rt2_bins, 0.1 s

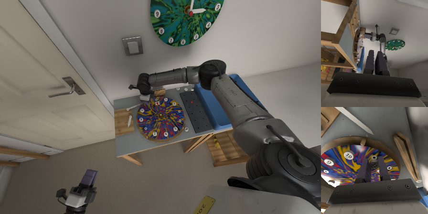R 574 -275 58, 0 0 -100, 59 -81 0, 22. L 418 163 118, 57 -82 2, -1 1 100, 8. Base. Head -43 59. Camera 209 -46 692, 37 -35 -86, -69 -73 0

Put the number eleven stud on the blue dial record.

0 128 128 125 129 127 128 255 128 128 128 128 128 128 231 128 128 128 128 128
